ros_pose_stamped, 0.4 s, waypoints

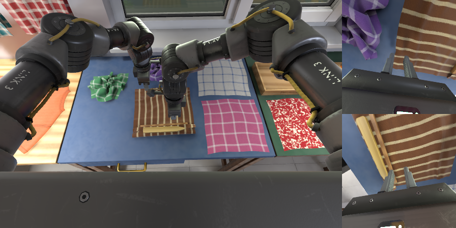R 454 -10 845, 1 1 -100, 100 5 1, 27. L 619 116 825, 0 0 -100, -100 -4 0, 26. Base. Head 0 62. Camera 115 0 1477, 47 0 -88, 0 -100 0
right_pose: {position: {x: 0.4539, y: -0.0103, z: 0.8450}, orientation: {x: 0.690, y: 0.724, z: 0.004, w: 0.001}}
right_gripper: {position: 0.0272}
left_pose: {position: {x: 0.6192, y: 0.1157, z: 0.8246}, orientation: {x: 0.722, y: -0.692, z: 0.000, w: 0.001}}
left_gripper: {position: 0.0257}
base: {forward: 0.0000, left: 0.0000, turn_left: 0.000}
head: {pan: -0.001, tilt: 1.081}

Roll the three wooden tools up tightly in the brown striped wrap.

right_pose: {position: {x: 0.5332, y: -0.0299, z: 0.8436}, orientation: {x: 0.690, y: 0.724, z: 0.004, w: 0.000}}
right_gripper: {position: 0.0267}
left_pose: {position: {x: 0.6193, y: 0.1158, z: 0.8244}, orientation: {x: 0.721, y: -0.692, z: 0.000, w: 0.000}}
head: {pan: -0.004, tilt: 1.082}
